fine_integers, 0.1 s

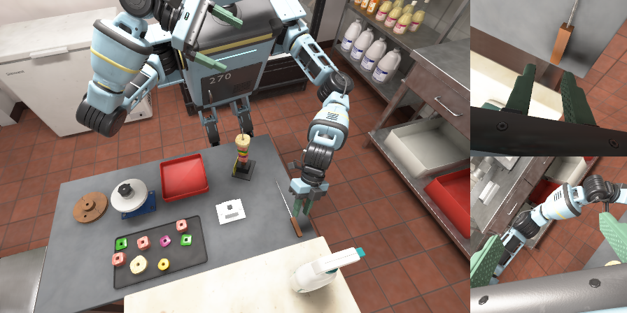R 383 -91 540, 44 78 -45, 67 -61 -41, 110. L 681 20 91, 39 -34 -86, 11 94 -32, 30. Base. Camera 887 -255 824, -56 17 -81, 36 93 -5
38285,-9142,53962,-20980,-6249,-9659,11000,68130,2032,9051,638,26866,-4711,3040,0,0,0

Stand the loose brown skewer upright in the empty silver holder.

38302,-9159,53945,-20980,-6246,-9656,11000,68325,2058,7951,521,26858,-4684,3040,-4,-12,-2
